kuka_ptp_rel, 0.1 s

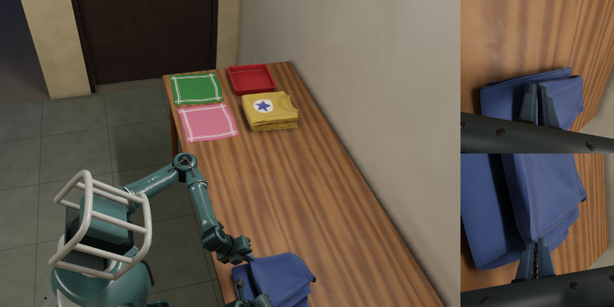R joints 91 50 -98 124 -134 61 -13, 502 -123 71, 67 24 -71, 71 8 70, 4. L joints 91 29 -93 117 -129 87 172, 491 67 73, 62 2 -79, 78 -14 61, 5. Torso joints 253. Base. Camera 160 -677 1384, 22 67 -71, 97 -26 5

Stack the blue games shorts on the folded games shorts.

R: PTP_REL {A1 -0.55, A2 0.56, A3 -0.59, A4 1.31, A5 -1.47, A6 0.21, A7 1.10}
R: GRIP(0.0)
L: PTP_REL {A1 -2.66, A2 -0.16, A3 1.58, A4 1.12, A5 -1.89, A6 1.90, A7 0.00}
L: GRIP(6.3)
